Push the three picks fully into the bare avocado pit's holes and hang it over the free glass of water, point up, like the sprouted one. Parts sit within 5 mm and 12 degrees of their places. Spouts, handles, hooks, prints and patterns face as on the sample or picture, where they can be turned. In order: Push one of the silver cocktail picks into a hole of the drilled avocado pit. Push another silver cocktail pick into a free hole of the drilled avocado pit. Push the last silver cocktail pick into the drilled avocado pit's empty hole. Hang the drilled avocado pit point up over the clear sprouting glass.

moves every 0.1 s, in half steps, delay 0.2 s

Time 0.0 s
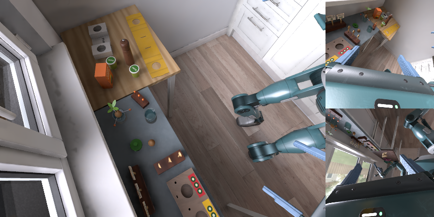C568 R571593383489560421590539517110e641585455 L562599252443551564556467576110e638630200

hold
B503499502
B512495507
B525489513
B538484520
B547481525
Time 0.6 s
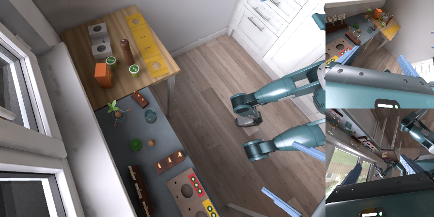C568 R565592383490560421590540519110e634585456 L558599251441550563555467577110e635630201

B554478529
B558476531
B559476532
B558477531
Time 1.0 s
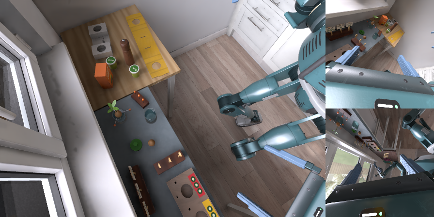C568 R537593380497560420588539526110e599585459 L541599249436551558548467581110e622630205

B553479529
B545482525
B535485520
B524490513
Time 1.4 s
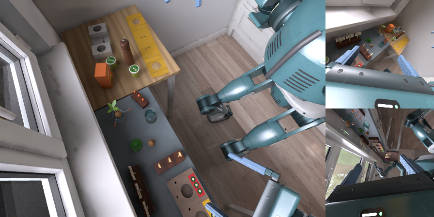C568 R508593374504560420586539534110e564585458 L524599244432551553541467585110e609630207

B512495506
hold
hold
hold
